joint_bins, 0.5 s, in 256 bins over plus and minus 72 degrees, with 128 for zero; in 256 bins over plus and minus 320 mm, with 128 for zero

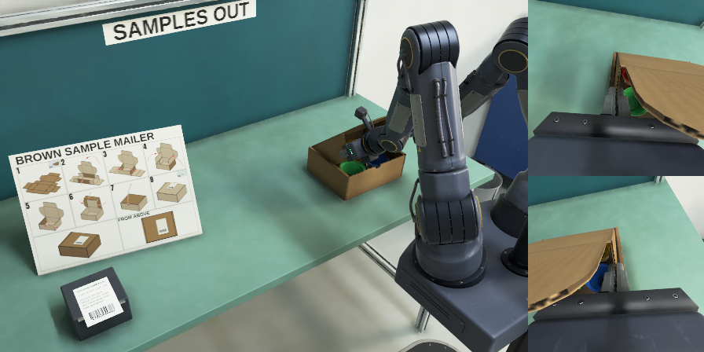R joints -69 52 -59 129 -10 -19 43, 491 -105 146, 74 0 -67, -4 -100 -5, 2. L joints -39 35 -20 128 -133 30 149, 491 99 146, 74 0 -67, 3 -100 3, 2. Torso joints 570. Base. Camera -386 938 923, 68 -44 -59, -53 -85 2

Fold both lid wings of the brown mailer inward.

128 130 127 129 127 124 128 0 145 127 147 129 130 138 117 0 128 128 128 128
